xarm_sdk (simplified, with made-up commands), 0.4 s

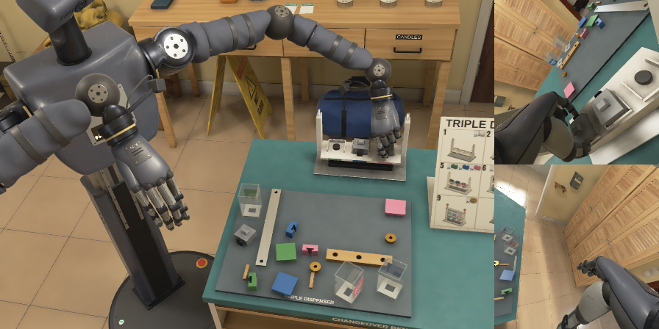R 484 -58 445, 0 0 -100, 100 0 0, 96, tips 15 -12 123, 21 106 124, 4 106 125, -13 107 122, -28 104 102. L 452 638 86, 18 20 -96, -61 79 5, 34, tips 15 -12 124, 15 -78 126, 6 -45 63, -10 -42 56, -22 -42 51. Base. Camera 1115 -275 1123, -60 39 -70, 63 77 -12
right.set_servo_cartesian([483.9, -58.5, 445.0, -179.9, 0.0, 90.0])
right.set_gripper_position(850)
right.move_thumb(14.9, -12.0, 123.1)
right.move_index(21.1, 105.6, 124.2)
right.move_middle(3.9, 106.3, 125.3)
right.move_ring(-12.5, 106.7, 121.6)
right.move_little(-28.1, 104.4, 102.2)
left.set_servo_cartesian([452.0, 637.5, 86.3, 177.0, 15.5, -143.4])
left.set_gripper_position(302)
left.move_thumb(15.4, -12.3, 124.4)
left.move_index(15.0, -78.2, 125.5)
left.move_middle(6.1, -44.5, 62.9)
left.move_ring(-9.8, -42.5, 56.0)
left.move_little(-22.0, -41.7, 51.0)
base.move(0.0, 0.0, 0.0)

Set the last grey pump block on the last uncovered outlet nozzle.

right.set_servo_cartesian([483.8, -58.6, 445.2, -179.9, 0.0, 90.0])
left.set_servo_cartesian([454.2, 632.1, 97.6, 177.0, 15.3, -143.9])
left.set_gripper_position(339)
left.move_thumb(15.3, -9.4, 124.4)
left.move_index(15.1, -81.9, 125.5)
left.move_middle(6.1, -43.0, 68.9)
left.move_ring(-9.8, -40.5, 60.5)
left.move_little(-21.5, -40.2, 54.0)
